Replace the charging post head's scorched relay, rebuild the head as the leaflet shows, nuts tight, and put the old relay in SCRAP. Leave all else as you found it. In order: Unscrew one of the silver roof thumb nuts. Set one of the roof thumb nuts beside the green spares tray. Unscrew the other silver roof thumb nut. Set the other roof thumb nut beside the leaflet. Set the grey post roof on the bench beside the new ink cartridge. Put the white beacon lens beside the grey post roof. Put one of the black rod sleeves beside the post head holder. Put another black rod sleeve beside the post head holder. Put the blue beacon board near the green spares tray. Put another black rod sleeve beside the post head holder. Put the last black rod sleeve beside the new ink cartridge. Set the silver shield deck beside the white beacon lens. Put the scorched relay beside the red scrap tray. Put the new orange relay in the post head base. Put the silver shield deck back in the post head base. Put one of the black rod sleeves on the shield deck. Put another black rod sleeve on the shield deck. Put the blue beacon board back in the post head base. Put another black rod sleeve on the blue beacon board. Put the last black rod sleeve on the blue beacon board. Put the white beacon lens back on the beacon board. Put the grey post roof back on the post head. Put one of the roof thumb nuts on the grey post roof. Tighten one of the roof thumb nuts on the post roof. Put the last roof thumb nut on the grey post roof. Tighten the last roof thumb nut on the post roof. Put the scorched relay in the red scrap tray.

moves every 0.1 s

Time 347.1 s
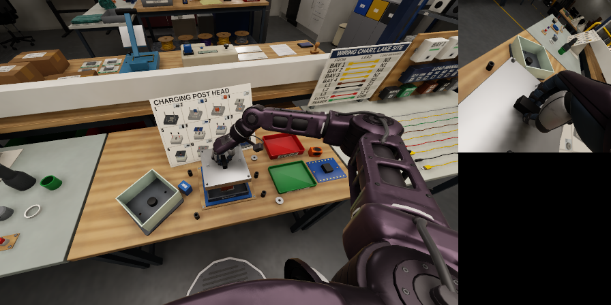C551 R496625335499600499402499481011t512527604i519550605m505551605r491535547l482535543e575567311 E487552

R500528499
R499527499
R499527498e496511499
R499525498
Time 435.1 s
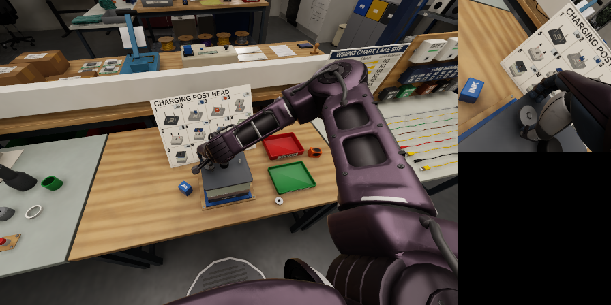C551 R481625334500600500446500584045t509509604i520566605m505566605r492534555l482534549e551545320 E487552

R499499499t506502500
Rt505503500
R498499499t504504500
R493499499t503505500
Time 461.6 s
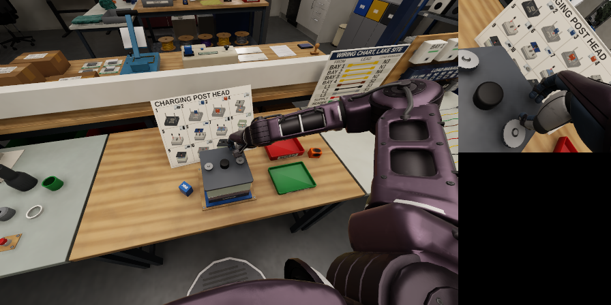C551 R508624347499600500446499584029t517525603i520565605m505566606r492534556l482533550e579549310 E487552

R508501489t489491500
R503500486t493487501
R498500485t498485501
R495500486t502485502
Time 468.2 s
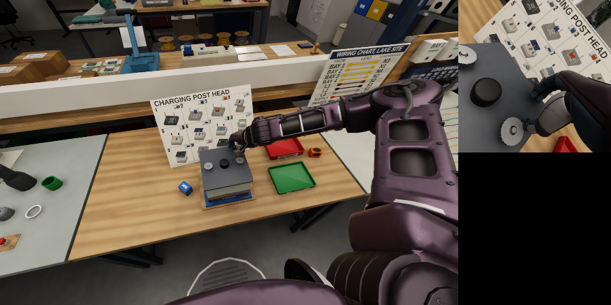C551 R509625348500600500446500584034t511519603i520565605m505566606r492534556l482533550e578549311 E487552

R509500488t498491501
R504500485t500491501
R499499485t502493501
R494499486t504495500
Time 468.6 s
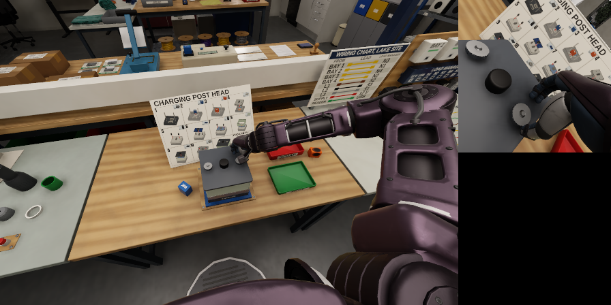C551 R510625343500600500446500584042t508511604i520565605m505566606r492534556l482533550e581550309 E487552

R495500488t504498500
R499501487t504500500
R503502490500486499500t502503500
R502502494499463499500t501504500e508486494
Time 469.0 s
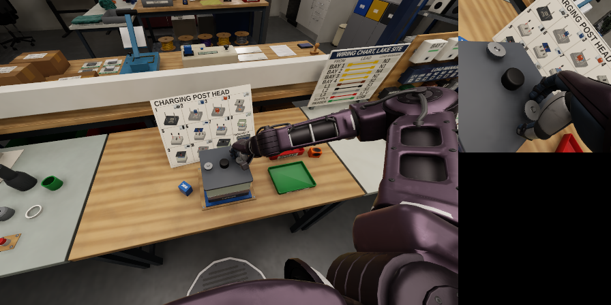C551 R510626338501600500433501575043t513510605i520565605m505566605r492534556l482533550e583550308 E487552

R501500498499460500500e498476499
R499499500500473501500m501500500
R499499501500483500500
R499500500500486500500e485480506
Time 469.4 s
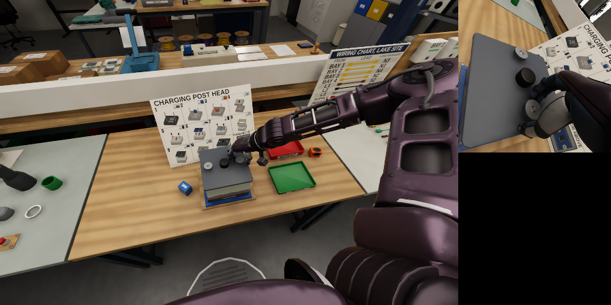C551 R511625338500600500410500543040t513513604i520565605m506566605r492534556l482533550e580540308 E487552

R500499500500487500500e490488504
R500499500501487500500e499502501
R499500500501486500500
R499500499500486500500
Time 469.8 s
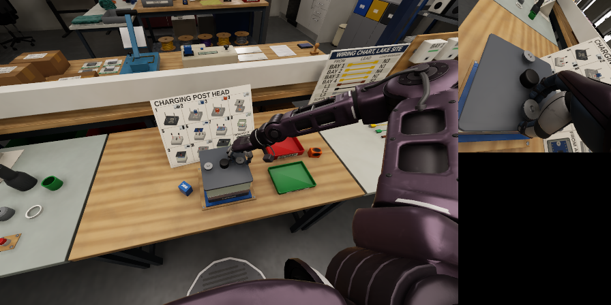C551 R511626338500600501404500527040t513513604i520565605m506566605r492534556l482533550e579541309 E487552

R500500499500478499500
R500500499500467499500
R500499499500464500500e496524505
R499499499500476501500
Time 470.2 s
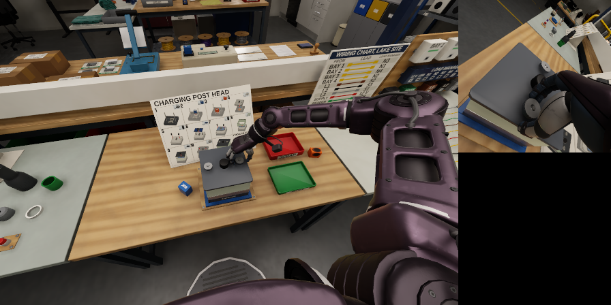C551 R511626338500600500402500482040t513513604i520565605m506565605r492534556l482533550e581553309 E487552

hold
hold
R499499498500500500500
hold
R499500499t500505500i500495500m500495500
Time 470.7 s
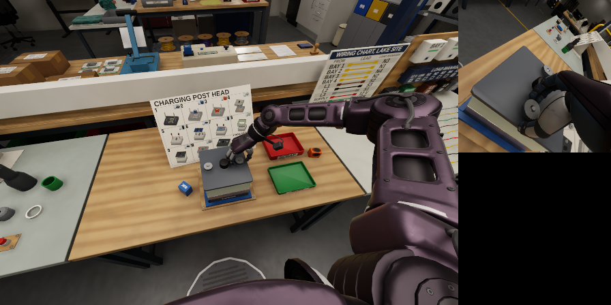C551 R511625338500600500402500478040t513513604i520565605m506565605r492534556l482533550e580554310 E487552

hold
hold
Rt499504500i500496500m500495500
Rt499504500i500496500m500495500
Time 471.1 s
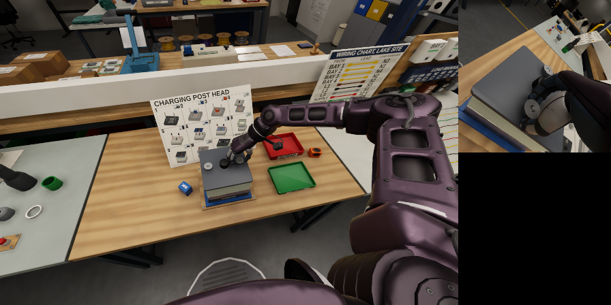C551 R511626338500600500402500478030t513518604i520560605m506560605r492534556l482533550e580554309 E487552

Ri500496500m500498500
Rt500504500i500496500m500501500
Rt500501500i499500500m500499500
Rt501506499i499498500m499495499r500500499
Rt501510498i499495499m499492498r500500497l500500498
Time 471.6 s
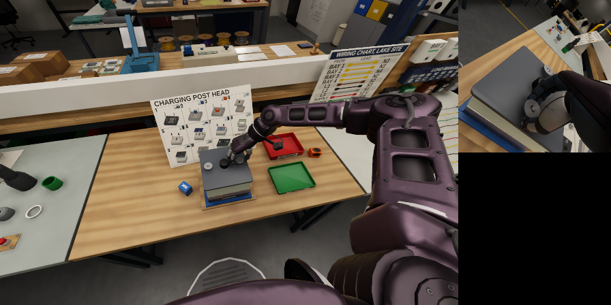C551 R511626338500600500402500478025t513521605i520558606m505559606r492534555l482533550e580554310 E487552

R500500499500503500500l501500498
R500500499500517499500t501510497i500493498m500492497
R500500499501532499500t501510497r500500498l501501498e508479494
R499500499501536500500t501512497i499492498m500491497r500500498
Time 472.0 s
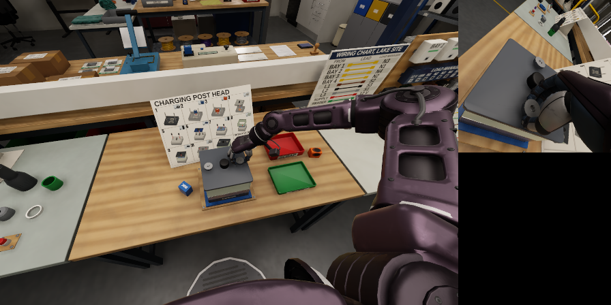C551 R511626338501600501400501502023t512522604i521557605m505558605r492534553l483533548e582550308 E487552

R499499499500527501500t501514496r500500498l500500498
R499499499500519501500i498492498r500500498l500500498
R500500499500516500500r500500498e489479503
R499500498499515500500r500500498l500500498
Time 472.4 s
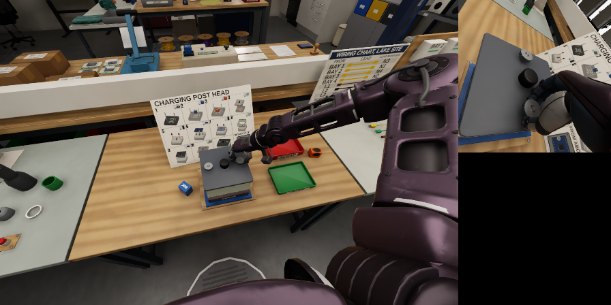C551 R511626338500600501407500537023t512522604i520557605m505558605r492534550l482534545e579539309 E487552

R499499498499515500500
R499499499500515500500
R499500499500519499500t504514496m500491497r500501499l500501499
R499500498500532499500
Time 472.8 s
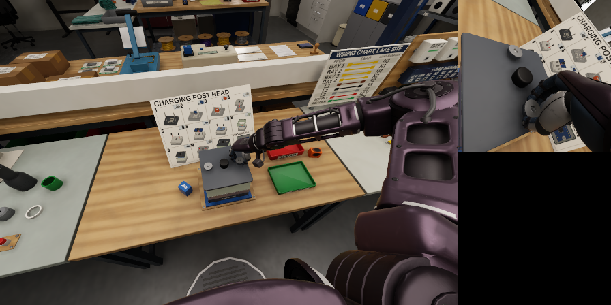C551 R510626338501600499420501560023t511522604i520556605m505558605r492534548l482534544e584547307 E487552

R499500499501546500500
R499499500501554501500e489523508
R498499499501556500500r499501499l500501499e473513518
R497500499500555500500e457497525
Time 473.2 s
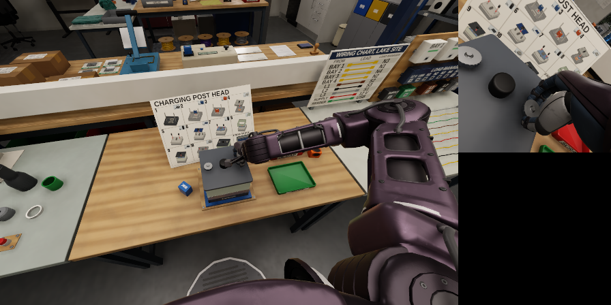C551 R510626338500600500476500597023t512522604i520557605m505557605r492535548l482535543e579557310 E487552

R497500499500551500500
R498499499500533499500e456470518
R499499499
R499499499500502499500
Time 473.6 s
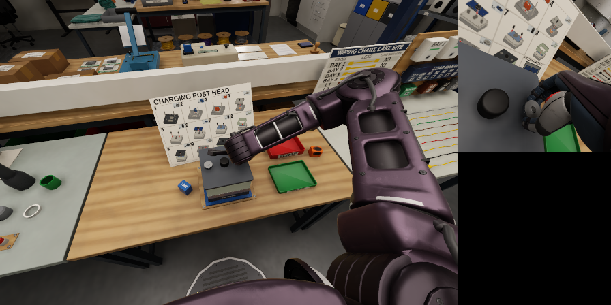C551 R510624338499600501525500597023t511521604i520556605m505557605r491535547l482535543e564547317 E487552

hold
R499499499
hold
Rt503512498i499495499m500494498r500501500
Rt501504500i500498500m500498500r500501500
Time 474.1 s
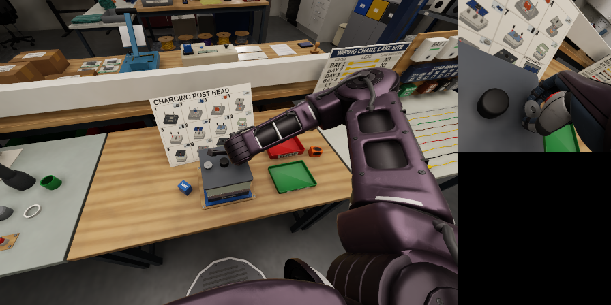C551 R510624338500600501524499597023t511521604i520556605m505557605r491536547l482535543e564547317 E487552

R499500499t500499500i500501500m500501500r500499500e498495500
Rt500497500i500503500m500503500r500499500e494491501
R499499498500497500500t500495500i500505500m500505500
R499499499500478500500t501493500i500508500m500507500r500499503l500499503
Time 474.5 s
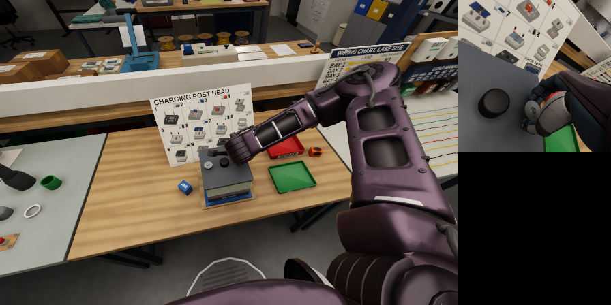C551 R510624338500600500518500598031t511517604i520560605m505561606r491535547l482535542e563545317 E487552

R500500498499457499500t501496500i500506500e538502485
R501500497500447500500m500503500r500499506l501498505e551514477
R502500498500445500500t501500500r500500505l500499502e550518474
R502500499500444500500l501498503e538509477
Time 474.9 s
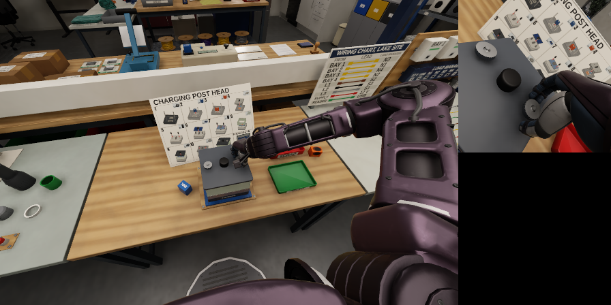C551 R510624338501600500445501583038t512514604i520565605m505565605r491534553l482533547e580549310 E487552

R500500499500447501500m501500500r500500502
R499500500500462501500r500500502l501499502
R498499501500477501500
R499499499500483501500
